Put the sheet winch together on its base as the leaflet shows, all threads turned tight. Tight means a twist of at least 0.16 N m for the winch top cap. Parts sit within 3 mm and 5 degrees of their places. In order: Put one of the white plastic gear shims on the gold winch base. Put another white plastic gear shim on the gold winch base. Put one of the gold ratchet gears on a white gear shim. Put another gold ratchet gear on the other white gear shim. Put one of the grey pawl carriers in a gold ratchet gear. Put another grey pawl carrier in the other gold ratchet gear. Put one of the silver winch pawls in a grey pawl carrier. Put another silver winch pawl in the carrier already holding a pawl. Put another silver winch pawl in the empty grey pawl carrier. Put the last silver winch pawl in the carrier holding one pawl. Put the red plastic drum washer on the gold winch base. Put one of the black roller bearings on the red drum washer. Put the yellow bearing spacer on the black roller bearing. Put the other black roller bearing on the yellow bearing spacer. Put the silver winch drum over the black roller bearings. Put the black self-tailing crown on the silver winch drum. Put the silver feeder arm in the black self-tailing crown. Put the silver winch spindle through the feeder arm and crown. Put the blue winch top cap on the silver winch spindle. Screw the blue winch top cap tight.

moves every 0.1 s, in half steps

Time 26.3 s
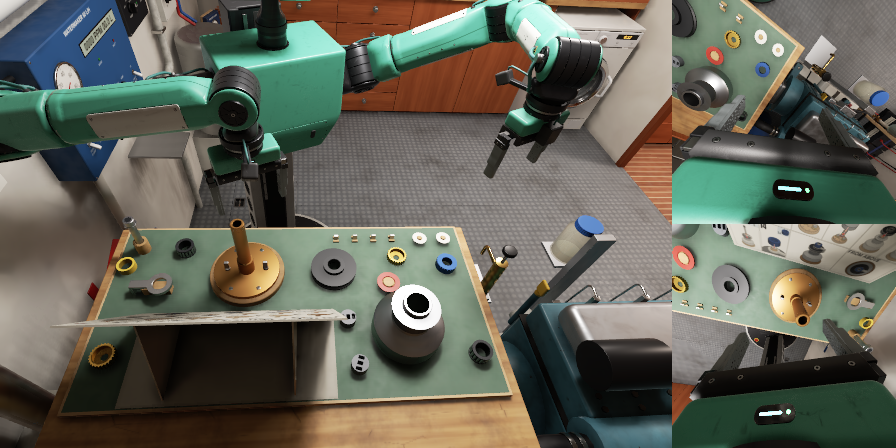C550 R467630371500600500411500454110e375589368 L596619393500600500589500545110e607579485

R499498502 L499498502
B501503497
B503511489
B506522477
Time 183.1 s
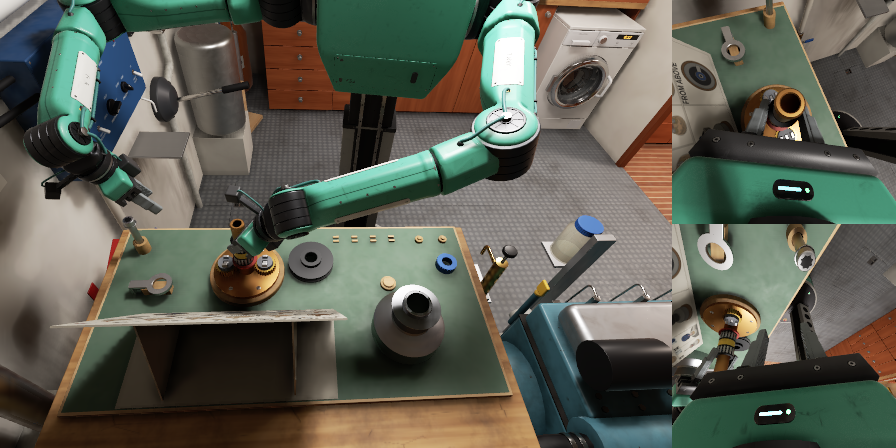C550 R409651388533591526438500578048e375583464 L455661371443577529545500589043e574590374

L503500503500500500508
hold
hold
L508488499
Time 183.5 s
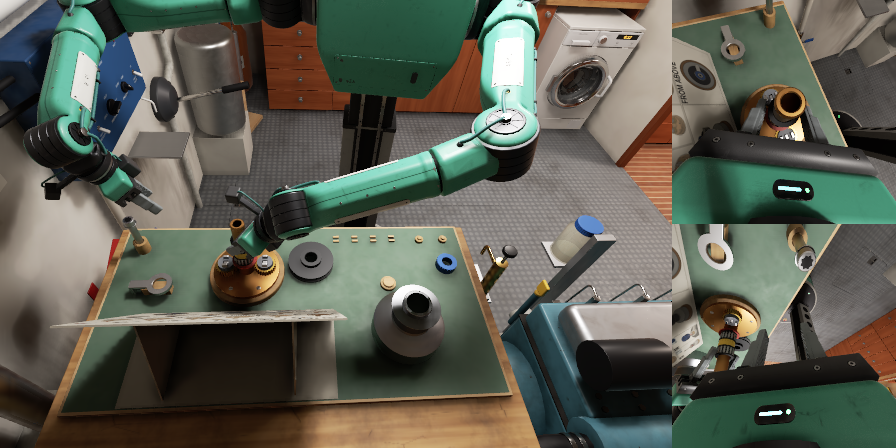C550 R409651388533591526438500578048e375584464 L456661371443577529545500589051e574590374

L518474495
L533460486
L547456483
L562458477e553470488
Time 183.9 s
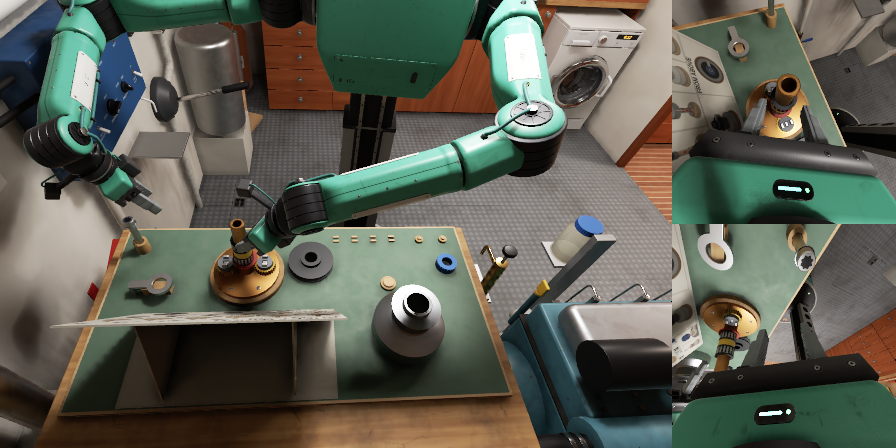C550 R409651388533591526438500578048e375583464 L463653367442577529545500590051e581585371

L576464474
L587474470500500500521
L593486470
L594494471
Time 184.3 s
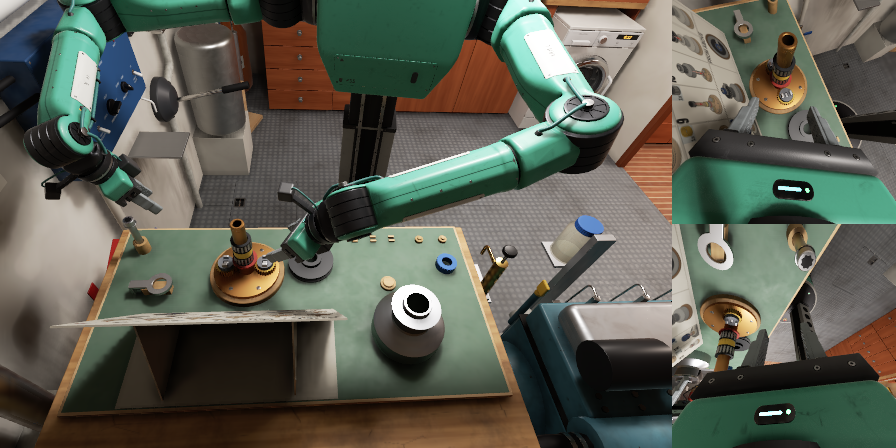C550 R409651388533591526438500578048e375583464 L483649360442577528544500590072e598581370

L596502470
L593506473e568504507
L595506474
L594504471
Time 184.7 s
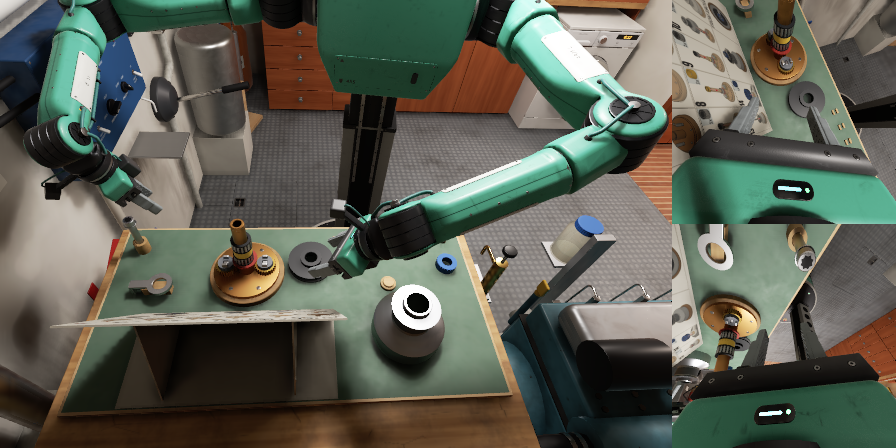C550 R409651388533591526438500578048e375584464 L501650354442577528544500590072e616581371

L594504471
L597506471
L597506471
L593504470e552504519
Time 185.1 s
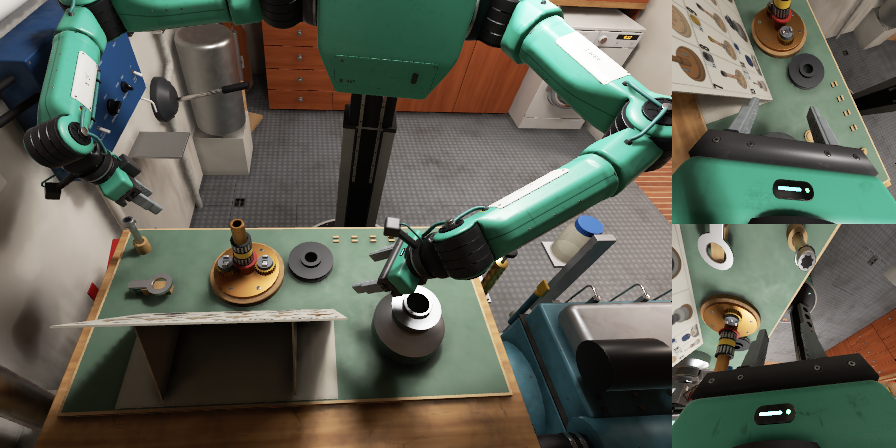C550 R409651388533591526438500578048e375584464 L524652346442577529544500590072e632583376

L593504470e545504518
L594504468e544506520
L592504471e541506520
L581504475e534504516
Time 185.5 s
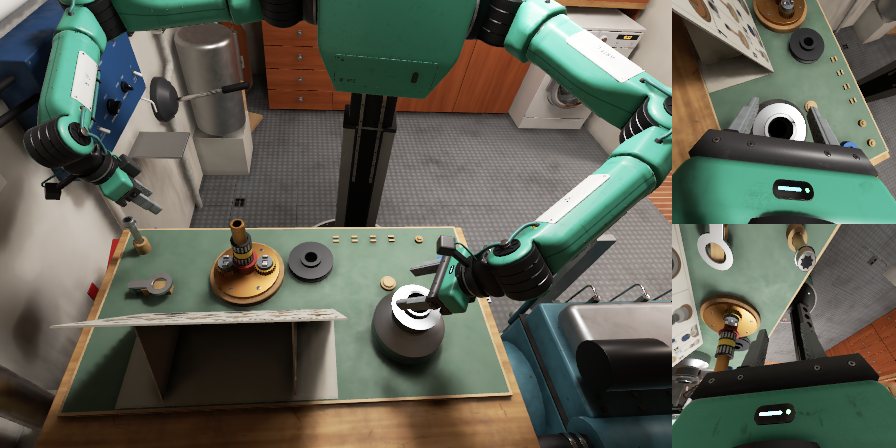C550 R409651388533591526438500578048e375583464 L545653339442577528544500590072e643584381

L561502482
L535498491
L514498496
hold
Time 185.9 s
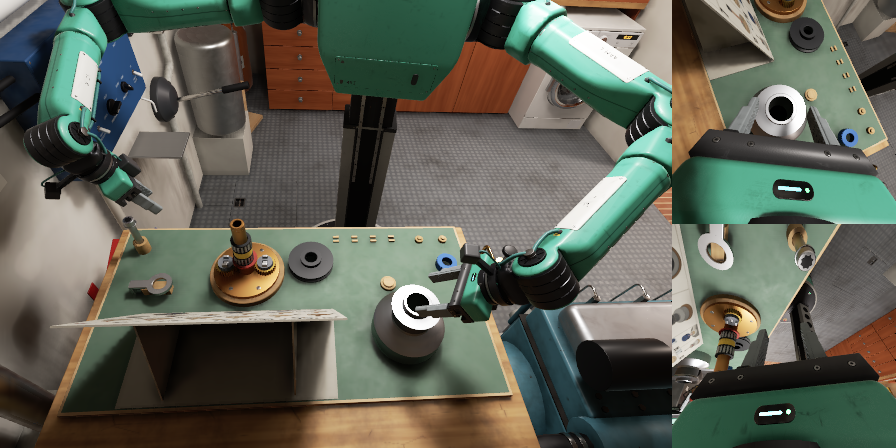C550 R409651388533591526438500578048e375584464 L551653336443577529544500590072e647584383

hold
hold
L495514506
L488528508
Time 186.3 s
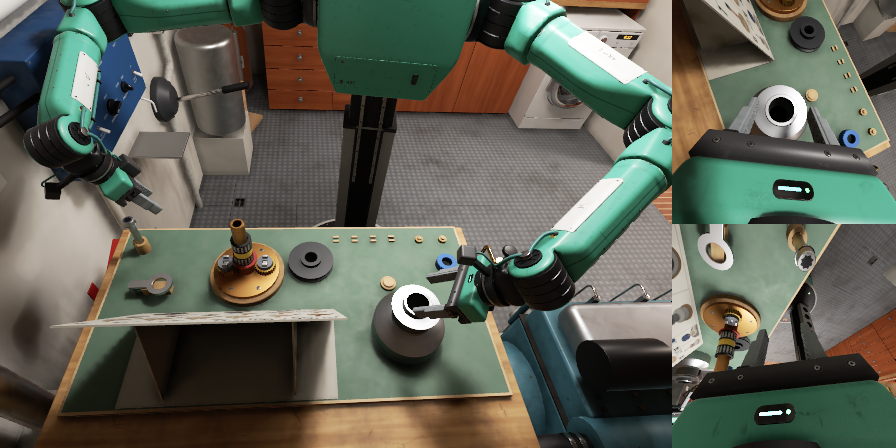C550 R409651388533591526438500578048e375584464 L550654337443577529544500590072e647585383

L489534506
L493532505
L499528504
L500522506
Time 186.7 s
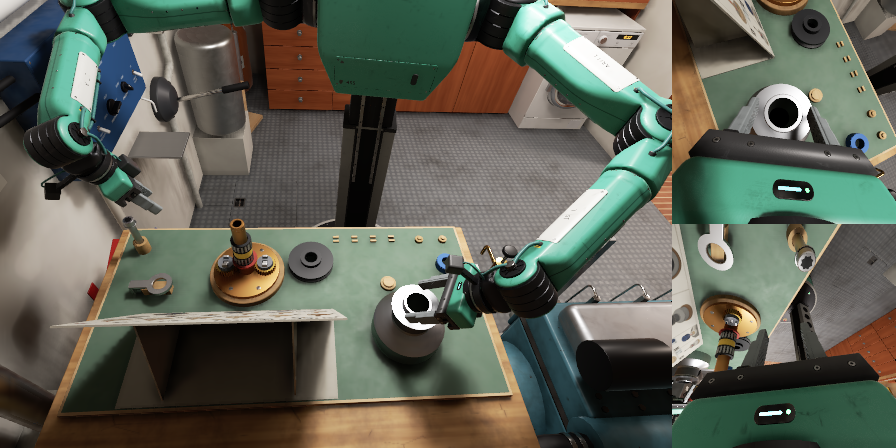C550 R409651388533591526438500578048e375584464 L548662338443577529544500590072e644589382

L502512504
hold
hold
L502498501500500500475
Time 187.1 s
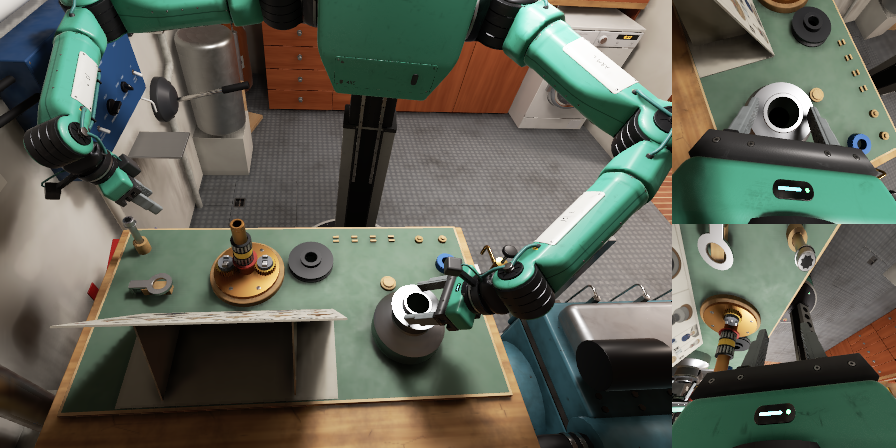C550 R409651388533591526438500578048e375584464 L548663338443577529544500590072e644590382

hold
hold
hold
L502494501
L502478501
